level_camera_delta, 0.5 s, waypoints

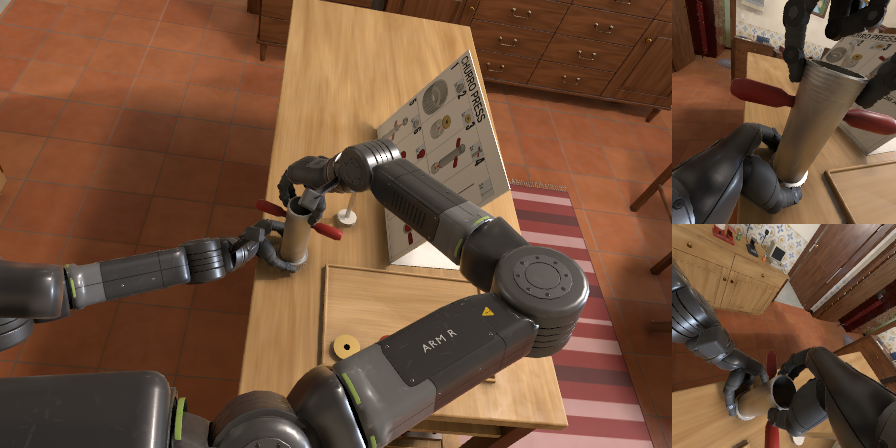R 61 725 602, 1 100 1, -70 0 72, 42, tips 15 17 124, 24 74 126, 6 75 125, -10 43 56, -22 41 51. L 57 870 602, 77 64 3, 4 0 -100, 53, tips 16 -13 124, 24 -80 125, 7 -81 125, -10 -43 56, -22 -42 51. Base. Camera 888, 13 78 62, 99 -17 0

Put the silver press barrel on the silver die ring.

R500500500499568500485t501531492i498484496m500486495r500500500l501499501 L499502500500500500485t504453484i497526494m499524493r500501500l501502502 B500500500
